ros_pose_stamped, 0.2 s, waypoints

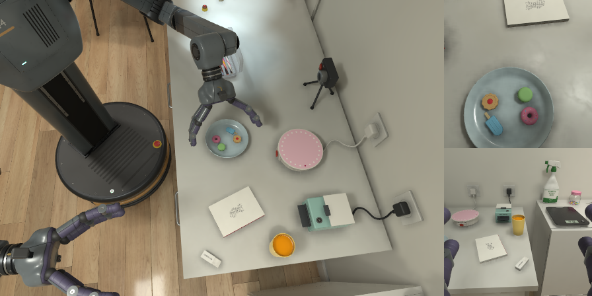R 644 -247 1026, 73 67 -8, 68 -74 3, 151, tips 22 -87 176, 22 87 176, -22 87 176, -22 -87 176. L 610 197 847, 58 -39 -71, -56 -83 0, 151, tips 22 109 162, 22 -108 162, -22 -108 162, -22 109 162. Camera 849 -149 1664, -24 33 -91, 79 61 1
right_pose: {position: {x: 0.6436, y: -0.2466, z: 1.0261}, orientation: {x: -0.680, y: -0.277, z: -0.636, w: 0.236}}
right_gripper: {position: 0.1513}
right_thumb: {thumb_x: 0.0221, thumb_y: -0.0874, thumb_z: 0.1760}
right_index: {index_x: 0.0221, index_y: 0.0872, index_z: 0.1761}
right_middle: {middle_x: -0.0221, middle_y: 0.0872, middle_z: 0.1761}
right_ring: {ring_x: -0.0221, ring_y: -0.0872, ring_z: 0.1761}
left_pose: {position: {x: 0.6104, y: 0.1970, z: 0.8469}, orientation: {x: 0.885, y: -0.269, z: 0.364, w: 0.110}}
left_gripper: {position: 0.1513}
left_thumb: {thumb_x: 0.0221, thumb_y: 0.1088, thumb_z: 0.1618}
left_index: {index_x: 0.0221, index_y: -0.1084, index_z: 0.1622}
left_middle: {middle_x: -0.0221, middle_y: -0.1084, middle_z: 0.1622}
left_ring: {ring_x: -0.0221, ring_y: 0.1085, ring_z: 0.1621}

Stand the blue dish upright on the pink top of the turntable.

right_pose: {position: {x: 0.6434, y: -0.2464, z: 1.0263}, orientation: {x: -0.680, y: -0.277, z: -0.637, w: 0.236}}
left_pose: {position: {x: 0.6106, y: 0.1925, z: 0.8241}, orientation: {x: 0.885, y: -0.269, z: 0.364, w: 0.110}}
left_index: {index_x: 0.0221, index_y: -0.1089, index_z: 0.1618}
left_middle: {middle_x: -0.0221, middle_y: -0.1089, middle_z: 0.1618}
left_ring: {ring_x: -0.0221, ring_y: 0.1088, ring_z: 0.1617}
